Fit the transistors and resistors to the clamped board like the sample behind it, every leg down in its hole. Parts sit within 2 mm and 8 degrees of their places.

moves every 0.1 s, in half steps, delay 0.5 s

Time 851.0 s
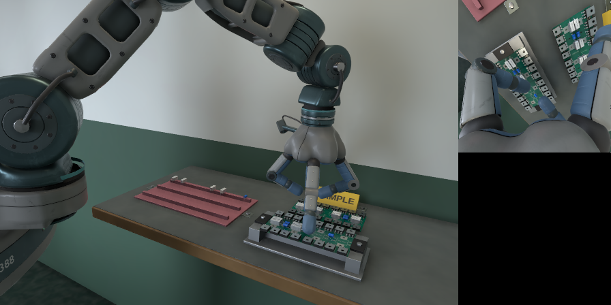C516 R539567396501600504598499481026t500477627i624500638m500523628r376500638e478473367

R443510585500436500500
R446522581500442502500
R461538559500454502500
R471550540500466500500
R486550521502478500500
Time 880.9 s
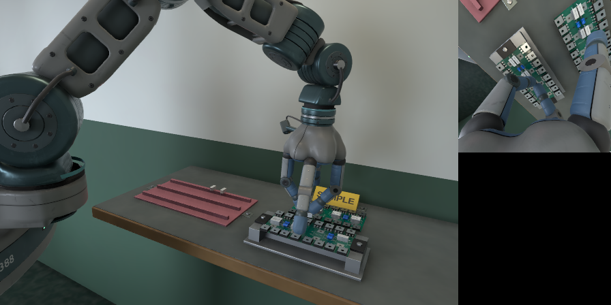C516 R541567387500600500592501461000t500491657i616500645m500510657r384500644e478472367

R506510496
hold
hold
hold
R498504500
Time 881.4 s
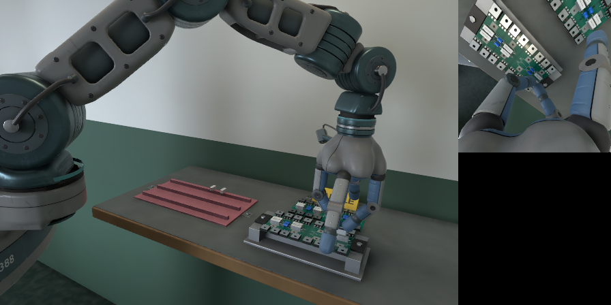C516 R552570376499600500586500449000t500491657i616500645m500510657r384500644e486479362

R500510500
R500510500
R500508500
R500506500
R500504500
hold
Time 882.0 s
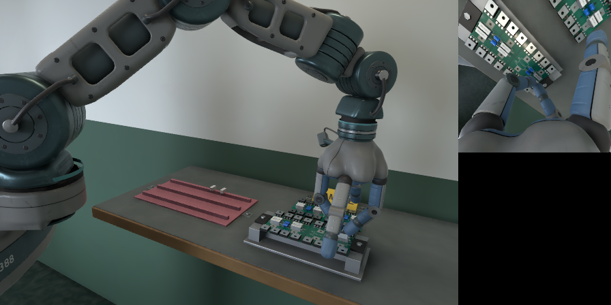C516 R552571376500600500586500449000t500491657i616500645m500510657r384500644e486480362

hold
R500500500
hold
hold
R500502500
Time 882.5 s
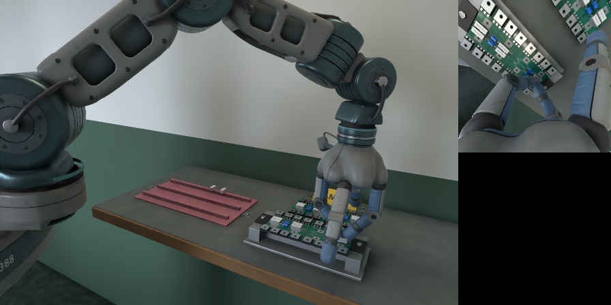C516 R552573376500600500586500449000t500491657i616500645m500510657r384500644e487481362

R500504500
Rt500500499i502500499m500500499r498500499
Rt500496500i505500496m500503500r496500497
Rt500494500i507500494m500506500r494500496
Rr494500495
Rt500497500r495500496
hold
Ri501500499
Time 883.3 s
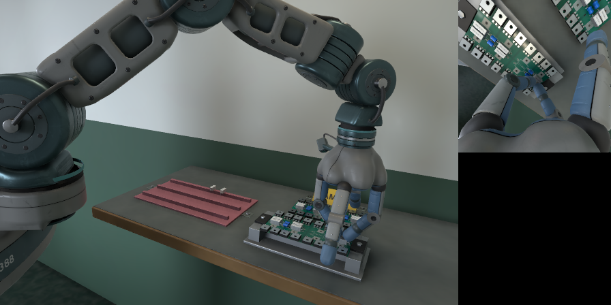C516 R552574376500600500586500449000t500490657i617500644m500510657r384500644e487481362

R500498500
R500492500
R498486502
R489478513500498500500
R476476526500492500500t500494500m500506500
R461478543500484500500t500493500m500507500
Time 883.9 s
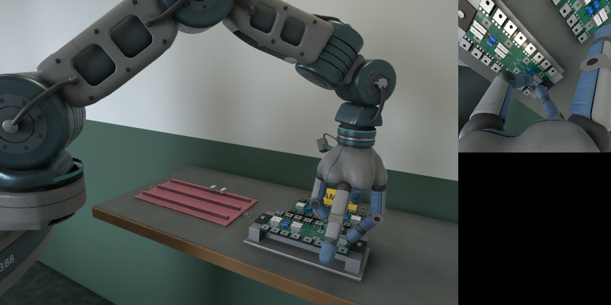C516 R552574376500600500586500449012t500484657i624500639m500516657r376500638e487481362

R450486556500474500500
R439492569500464500500
R432496578500454500500
R428498582500448502500
R428500582500442502500
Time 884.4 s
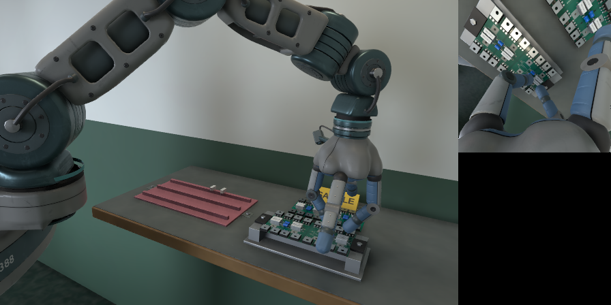C516 R550569379500600500587500451015t500483657i624500638m500517657r376500638e485478363

R428500582500440500500e468488529
R428500582500438500500
R430500580500438502500
R429500584500436502500
R429500584500438500500
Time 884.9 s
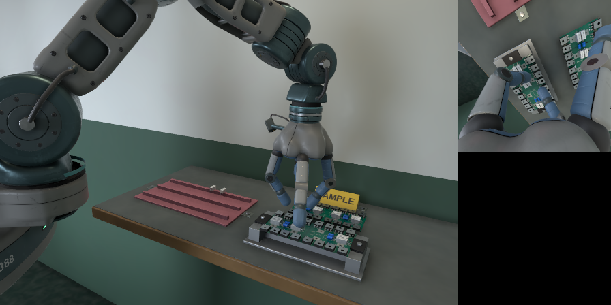C516 R534567398500600500599500485026t500477657i624500638m500523657r376500638e474470371

R428500582500442500500
R430500580500446500500
R432502578500450502500
R439508569500460502500
R449514558500470500500
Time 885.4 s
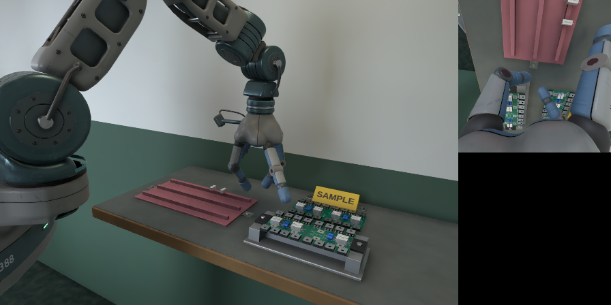C516 R515567420500600500591500542026t500477657i624500638m500523657r376500638e466468380

R463522543500478500500
R474526528500486500500
R489524515502494500500
R496518504
hold
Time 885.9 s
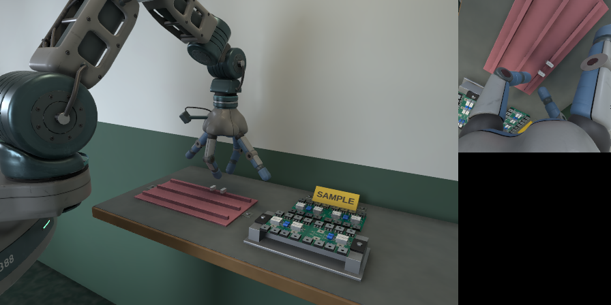C516 R497568441500600500561500579026t500477657i624500638m500523657r376500638e458468391

R500502500500500500500
hold
hold
R500508498t500501500m500499500
R500516498500498500500t500502499i499500501m500497499r501500501
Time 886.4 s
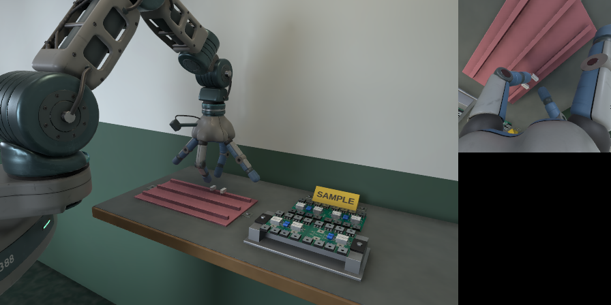C516 R491574448500600500551500586026t500477657i624500638m500523657r376500638e457471397

R500518500t500504500i500500499m500496500r500500499
R500516500t500504500m500496500r500500499
R500510500t500503501i501500499m500496501r499500499
R500508500t500501499i500500501m500497499r500500501
Rt500502499i499500502m500497499r501500502
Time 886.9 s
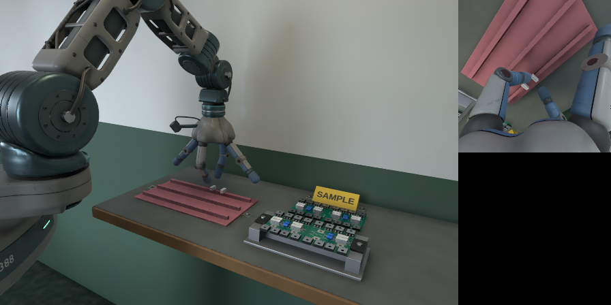C516 R491575448500600500551500586026t500478657i624500638m500523657r376500638e457471397

Ri499500501r501500501
Ri498500502m500498499r502500502
Rt500503501i501500499m500497501r499500499
hold
Rt500503501m500497501
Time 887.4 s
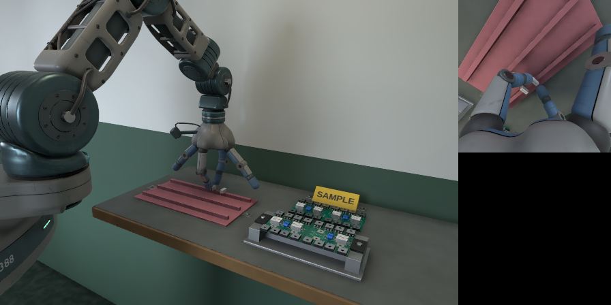C516 R491579448500600500550500586016t500482657i624500638m500517657r376500638e458472398

Rt500504500m500496500
Rt500505500m500495500
Rt500505500m500495500
Rt500505500m500495500
Rt500501499m500498499
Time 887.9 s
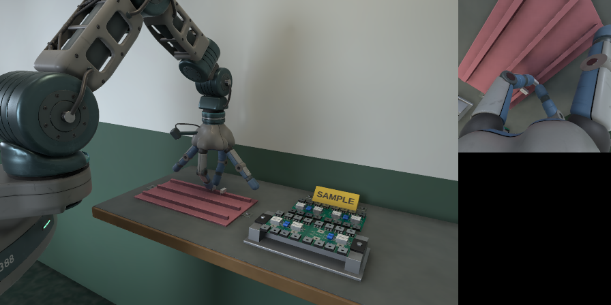C516 R491579448500600500550500586009t500486657i624500639m500514657r376500638e458472398

Rt500501498i498500502m500497497r502500502
Ri497500503m500497497r503500503
hold
Ri497500502r503500502
hold
Ri498500502m500497499r502500502
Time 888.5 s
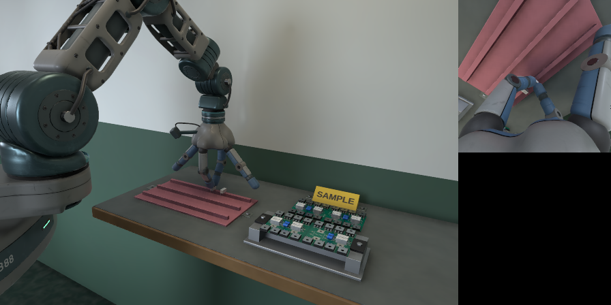C516 R491578448500600500550500586000t500491658i624500638m500509658r376500638e458472398

Ri496500503r504500503
R500500500
R500498500
hold
R500496500
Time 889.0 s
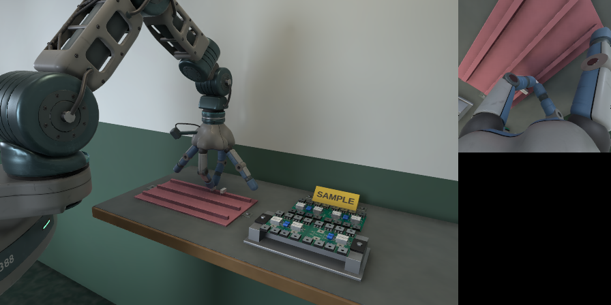C516 R491579448500600500550500586000t500490657i620500642m500509657r380500642e458472398

R500488498
R502480498
R507468491500506500500
R518460480500514500500
R533462461500524500500
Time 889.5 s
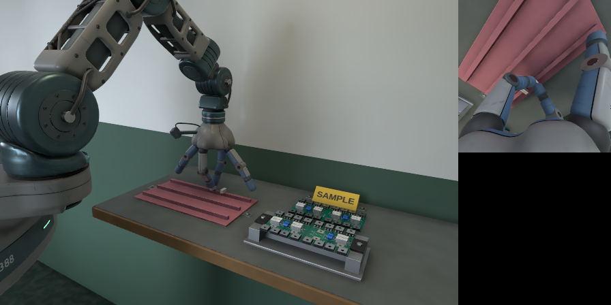C516 R491578448500600500550500586000t500490657i616500645m500509657r384500645e458472398

R547470442500532500500
R560480429500544500500
R566490420500556500500
R569496416500564500500
R571500416500568500500
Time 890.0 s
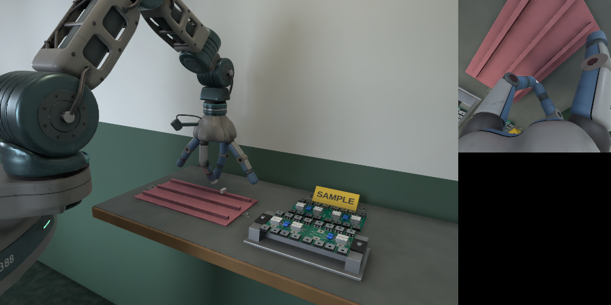C516 R492572446500600500555500584000t500490657i616500645m500509657r384500645e457470395

R571500416500570500500
R571500416500570500500
R569500416500568500500
R569500416500568500500
R570500418500564498500
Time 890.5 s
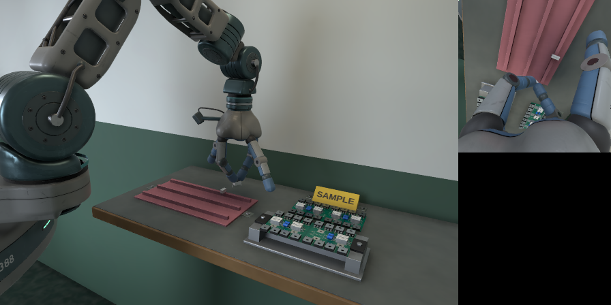C516 R508567427500600500585500552000t500490657i616500645m500509657r384500645e462467383

R568502420498558500500
R560502429500546500500
R553504440500534498500
R540506453500524498500
R529510464500516500500
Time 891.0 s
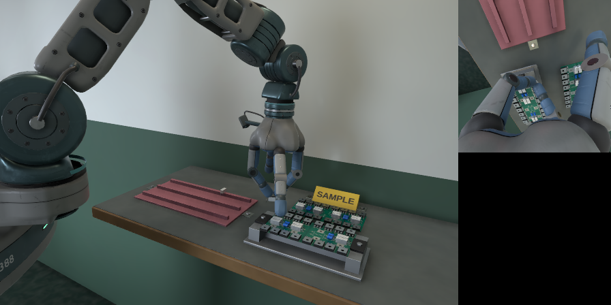C516 R527567405500600500600500490000t500490657i616500645m500509657r384500645e471469374

R518512478500508500500
R507512491
R502506500500500498500
hold
R500500500
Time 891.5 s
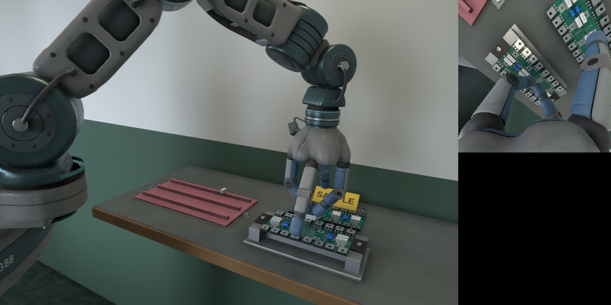C516 R542568387500600500588500452000t500490657i616500645m500509657r384500645e479473367

hold
hold
R500504500
R500510500
R500510500
